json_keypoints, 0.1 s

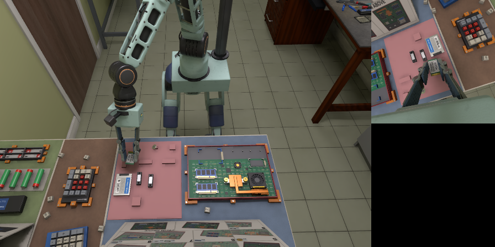R 505 -239 921, 45 -5 -89, -11 -99 0, 29. Base. Camera 922 -45 1648, -60 0 -80, 2 100 -2
{"arm": {"points": [451.5, -232.1, 1028.1, 507.8, -214.3, 920.8, 502.2, -263.0, 921.0]}, "base": [0.0, 0.0, 0.000]}

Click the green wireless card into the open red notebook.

{"arm": {"points": [454.9, -179.3, 1032.1, 512.1, -174.2, 924.9, 501.6, -213.2, 925.0]}, "base": [-0.1, -0.1, 0.000]}
